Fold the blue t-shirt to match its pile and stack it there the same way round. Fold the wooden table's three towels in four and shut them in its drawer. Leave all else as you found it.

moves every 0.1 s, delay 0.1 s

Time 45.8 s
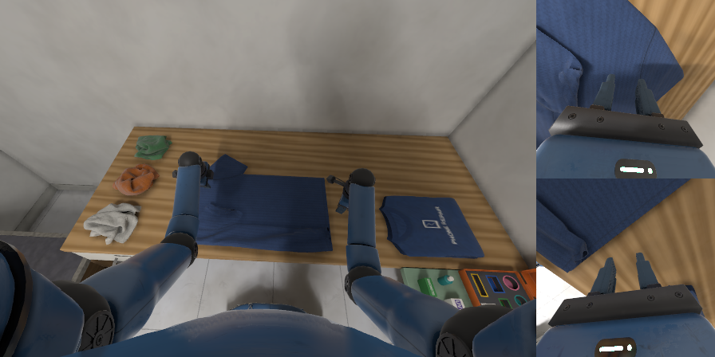C554 R574706357500599510547491588037e558652271 L430706390501596529505471595038e439646291 E503554

B531509501
B532509500
B533509500
B533509500
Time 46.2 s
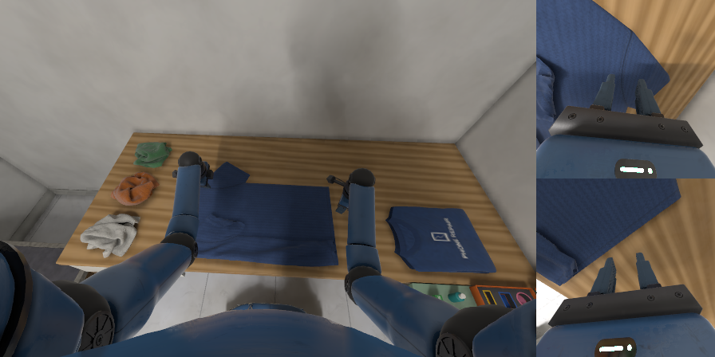C554 R574706357500599510547491588037e559652271 L430706390501596529505471595038e439646291 E503554

B532509500
B530508500
B527508501
B524507501
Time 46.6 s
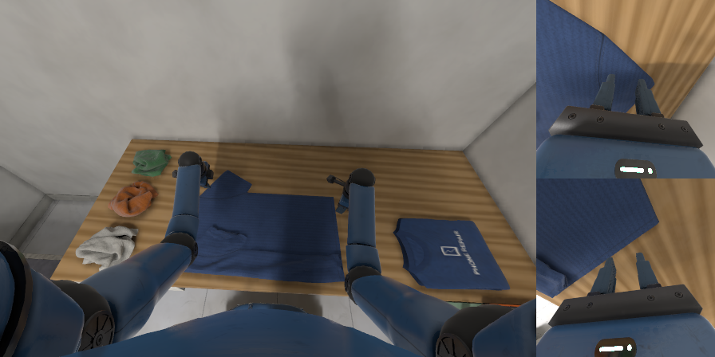C554 R574706357500600510547491588037e559652271 L431706389501596529505471596038e439646291 E503554

B521506500
B517504500
B512503500
L500498499501500500500 B507502500
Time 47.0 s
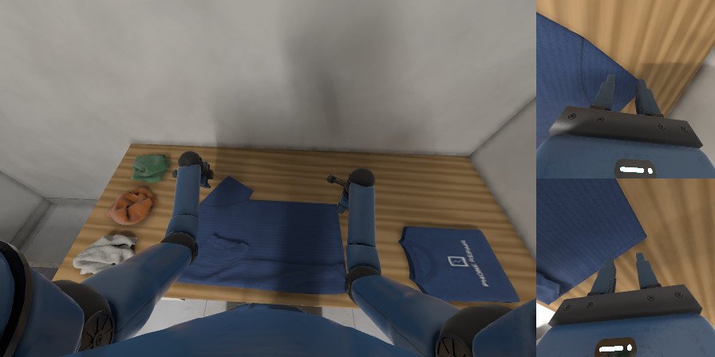C554 R574706357500600510547491588037e558652272 L431706389501596529505471596038e439646292 E503554

hold
hold
hold
hold
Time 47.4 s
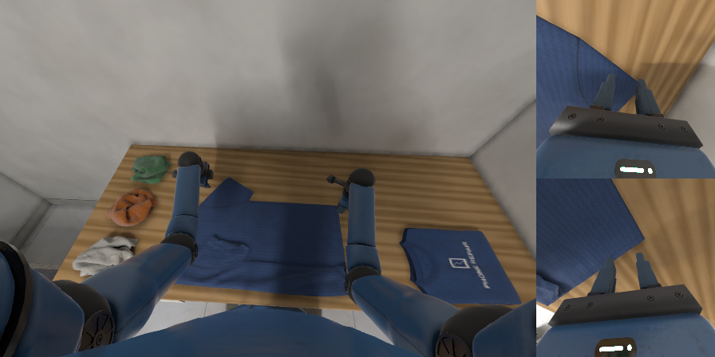C554 R574706357500599510547491588037e558652273 L430706390501595530505470595038e439646293 E503554

hold
hold
hold
hold
